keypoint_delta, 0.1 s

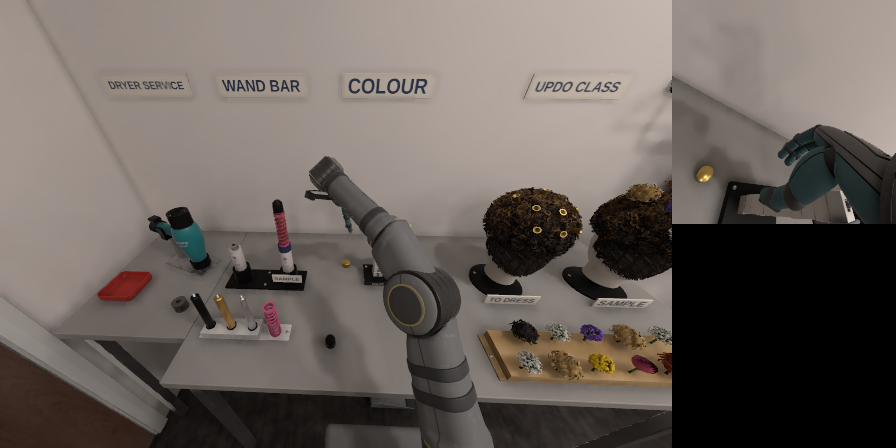R 57 385 547, 15 98 -10, 57 0 82, 41, tips 12 13 105, 17 67 106, 3 66 105. Base. Camera 577, 0 58 82, 100 0 0

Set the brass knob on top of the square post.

R498580505458503533480504499t500500500i500500500m500500500 B500500500
